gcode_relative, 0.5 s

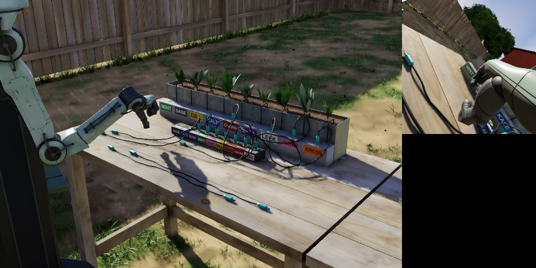R 140 529 79, -7 41 -91, -58 72 37, 23, tips 23 27 129, 23 85 130, 8 53 89, -13 48 80. Base. Camera 1554 -627 760, -64 67 -38, 73 68 -3

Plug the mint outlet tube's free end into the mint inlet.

G91 G1 X-93.6 Y-49.6 Z-13.4 A-30.7 B18.3 C-18.8 S23.3
